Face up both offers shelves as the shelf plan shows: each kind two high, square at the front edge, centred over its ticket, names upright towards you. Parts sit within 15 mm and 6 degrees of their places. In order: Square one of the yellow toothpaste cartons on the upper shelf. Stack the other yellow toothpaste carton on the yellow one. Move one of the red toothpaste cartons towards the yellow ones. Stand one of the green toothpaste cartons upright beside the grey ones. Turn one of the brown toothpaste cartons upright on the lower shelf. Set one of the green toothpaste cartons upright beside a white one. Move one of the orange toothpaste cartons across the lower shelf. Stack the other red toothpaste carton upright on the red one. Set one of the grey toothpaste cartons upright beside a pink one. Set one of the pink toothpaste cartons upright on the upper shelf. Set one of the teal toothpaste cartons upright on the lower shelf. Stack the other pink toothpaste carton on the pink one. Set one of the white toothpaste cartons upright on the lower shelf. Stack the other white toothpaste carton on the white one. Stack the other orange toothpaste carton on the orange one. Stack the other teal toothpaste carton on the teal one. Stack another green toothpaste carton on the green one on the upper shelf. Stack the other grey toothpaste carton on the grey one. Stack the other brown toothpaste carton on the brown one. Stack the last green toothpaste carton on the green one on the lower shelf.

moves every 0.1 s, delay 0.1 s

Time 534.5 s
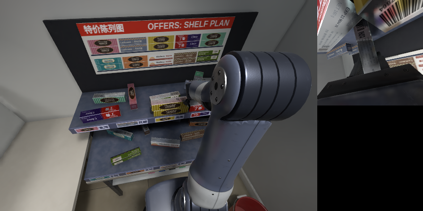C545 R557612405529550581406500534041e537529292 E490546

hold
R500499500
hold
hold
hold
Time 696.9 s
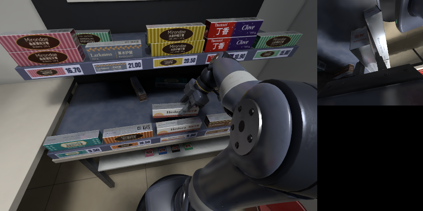C545 R526601345450587496509501400032e536526270 E490546

hold
hold
hold
R505497489500497500500
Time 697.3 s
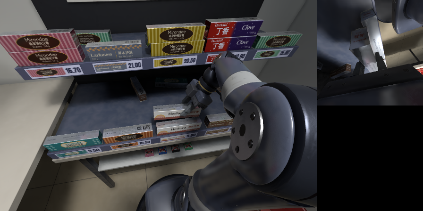C545 R526600343450586494512500401032e536526268 E490546

R508495479500495500500
R507502482500496500500
R504511491499498500500
R502510497
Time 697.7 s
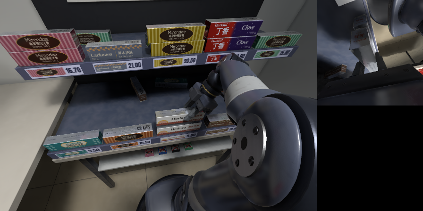C545 R529600337450586492517500401032e535526265 E490546

R500505500500499500518
hold
R500500500500500500500
hold
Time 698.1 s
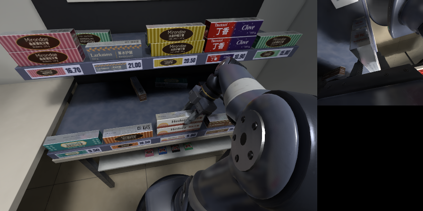C545 R529603336451586491518500402046e535526266 E490546

hold
hold
R504489500
R509477501
R513468502499500499500
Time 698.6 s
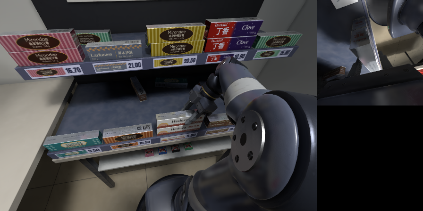C545 R530601336450586491518500402050e535526265 E490546

R517464503498500497511
R524466505498499495500
R533472506498499493500
R545486508499500489500
